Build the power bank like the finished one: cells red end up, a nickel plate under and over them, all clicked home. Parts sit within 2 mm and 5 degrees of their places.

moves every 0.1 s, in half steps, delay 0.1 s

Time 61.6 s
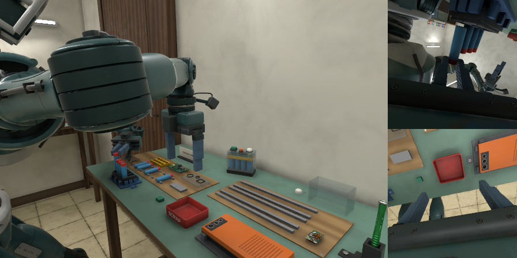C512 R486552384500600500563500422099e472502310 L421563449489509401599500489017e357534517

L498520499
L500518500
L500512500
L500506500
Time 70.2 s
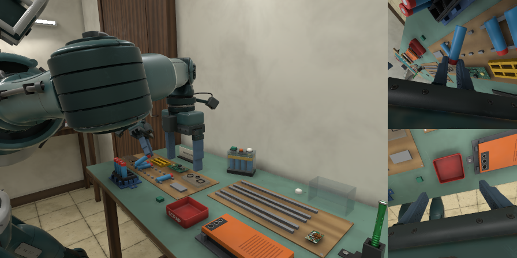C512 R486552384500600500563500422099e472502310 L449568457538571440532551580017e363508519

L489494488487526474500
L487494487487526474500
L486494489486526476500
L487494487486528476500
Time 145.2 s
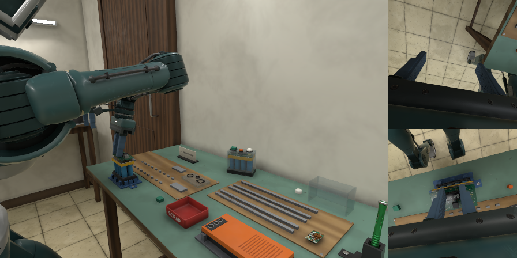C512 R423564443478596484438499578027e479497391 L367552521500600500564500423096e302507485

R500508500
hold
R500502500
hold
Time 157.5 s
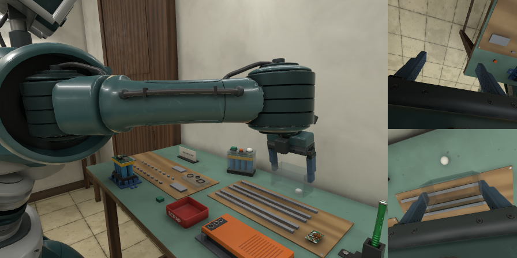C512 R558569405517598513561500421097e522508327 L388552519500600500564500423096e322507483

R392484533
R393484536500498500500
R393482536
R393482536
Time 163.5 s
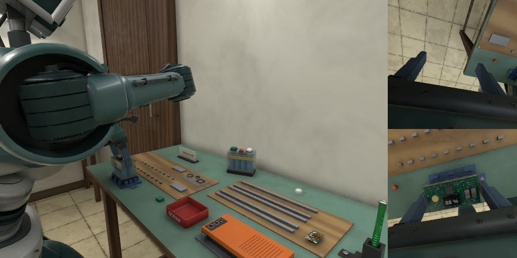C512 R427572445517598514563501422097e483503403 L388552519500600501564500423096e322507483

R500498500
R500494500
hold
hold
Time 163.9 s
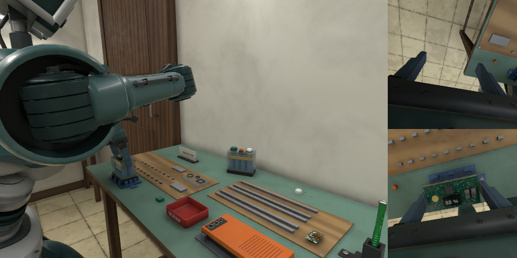C512 R427572445516598514563501422097e484503403 L388552520500600500564500423096e322508483

hold
hold
R499500502
R499502502500498500511
R500502500
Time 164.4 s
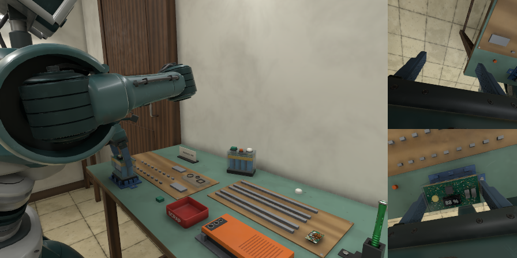C512 R427572446516598514563501423103e484503403 L388552519500600500564500423096e322508483

hold
hold
R500498500
R500482500
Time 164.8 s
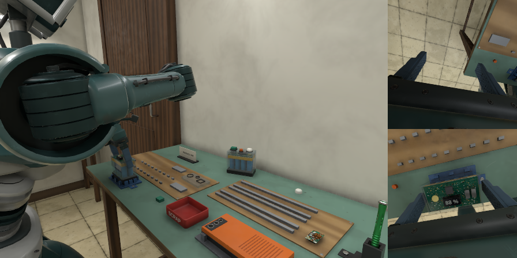C512 R427572445516598514564501423108e484503403 L388552519500600500564500423096e322508483

R500464500
R506446499499502502500
R518438497497502503500
R550462492496500505500
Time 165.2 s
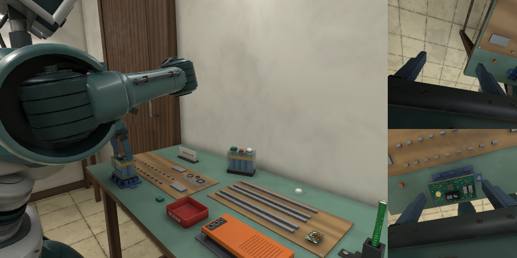C512 R429562445515598513563501422108e486498401 L388552519500600500564500423096e322508483

R581494489495500506500
R600518486494502508500
R602526486494502508500
R601530484493502505500
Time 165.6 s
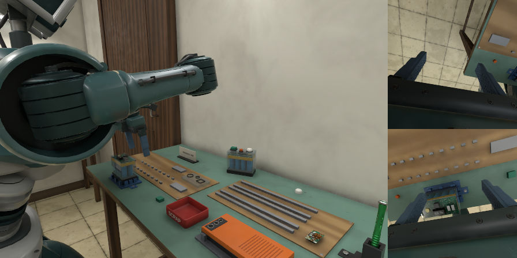C512 R446563443510599510563501422108e497499393 L388552519500600500564500423096e322508483

R601530484493502505500
R602530486495502506500
R601530487495502506500
R601530487493502505500
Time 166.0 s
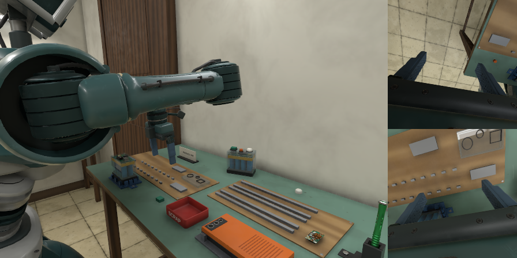C512 R467569440506600506562501421108e509503379 L388552519500600500564500423096e322508483

R597528486493502505500
R585526487495500506500
R573526490496500505500
R548532492497502503500
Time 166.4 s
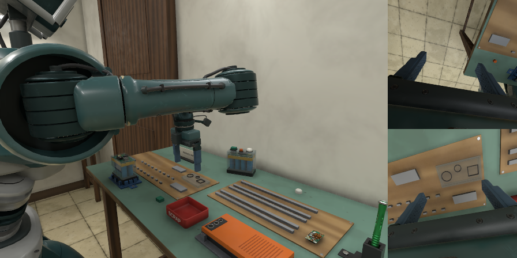C512 R487575438501600502561500421108e515507369 L388552519500600500564500423096e322508483

R524536496497502503500
R508524499
hold
hold
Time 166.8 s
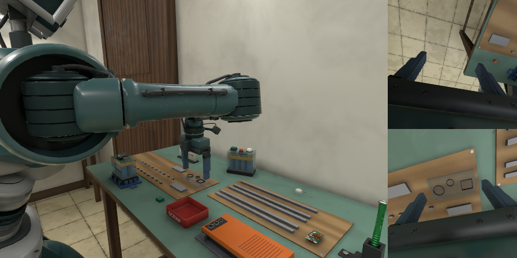C512 R492581437499600500560500420108e516511367 L388552519500600500564500423096e322508483

hold
hold
hold
R499500502
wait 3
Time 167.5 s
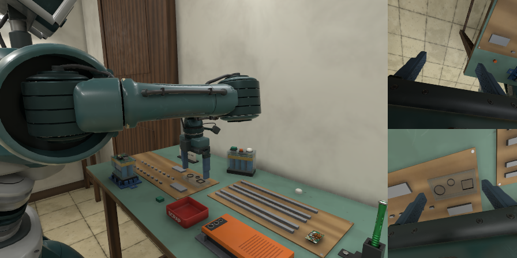C512 R492581437500600500560500420108e516511367 L388552519500600500564500423096e322508483

R498512499
R497522497
R498528499
R501526498
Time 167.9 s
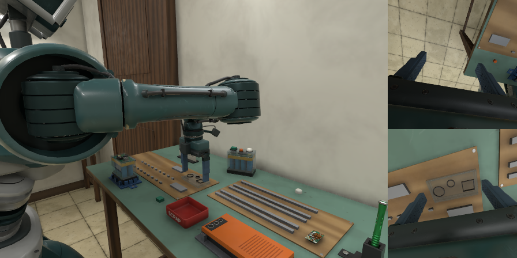C512 R491583437500600500560500420108e516512367 L388552519500600500564500423096e322508483

R501520498
R500510500
hold
hold
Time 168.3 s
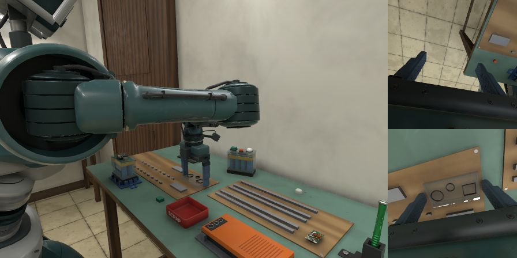C512 R491587437500600500560500420108e516514367 L388552519500600500564500423096e322508483

R500500500500498500484
hold
hold
hold
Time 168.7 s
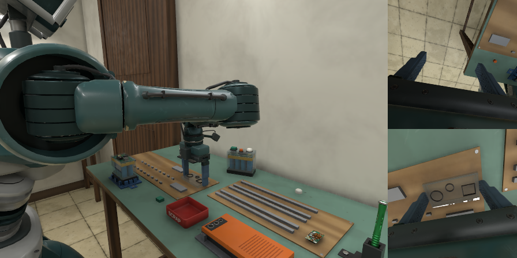C512 R491587437500600500561500421097e516515367 L388552519500600500564500423096e322508483

R500496500
R500482500500500500493
R497464500500500500504
R489446501
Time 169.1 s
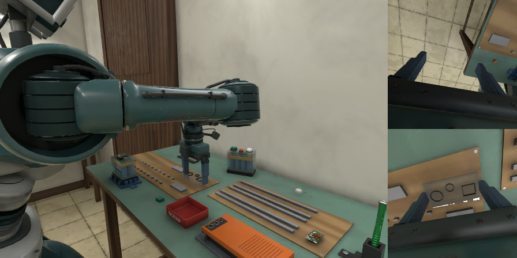C512 R491584437500600500561500421097e516514367 L388552519500600500564500423096e322508483

R476436504
R450438508
R426448509
R409460513e475472547
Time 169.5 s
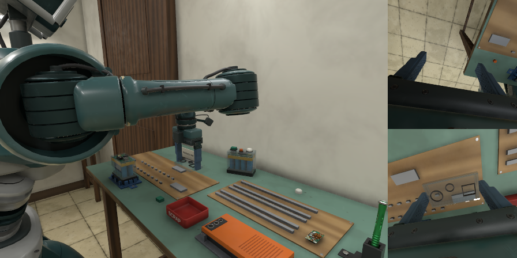C512 R484572438500600500561500421097e516508369 L388552519500600500564500423096e322508483

R400470514500498500500
R398474514
R399476513500498500500
R399474513
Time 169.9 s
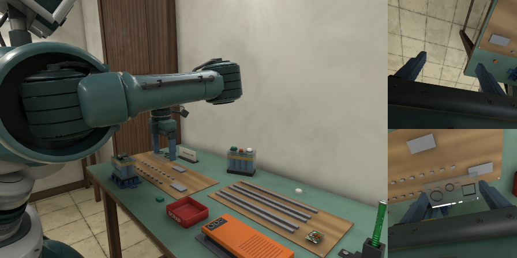C512 R463565441500600500562500421097e509503379 L388552519500600500564500423096e322507483

R398474514
R399476516
R403478514500498500500
R413480511
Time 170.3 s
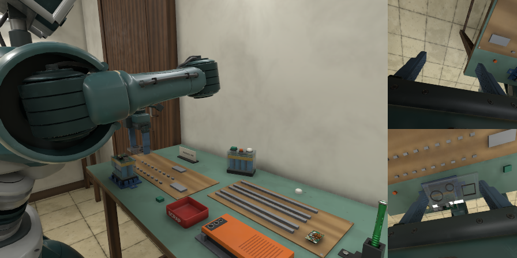C512 R441560443500600500562499422097e498500392 L388552519500600500564500423096e322507483

R426488509
R450508508
R473524504
R490522502
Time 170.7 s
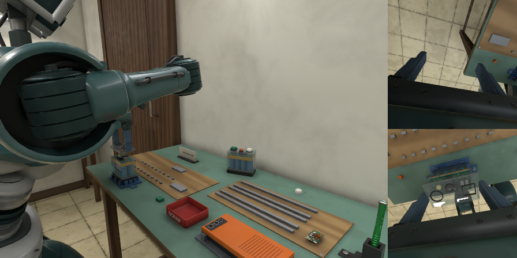C512 R427559445501600500563499422097e488499400 L388552519500600500564500423096e322507483

hold
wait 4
R503500500
hold
hold
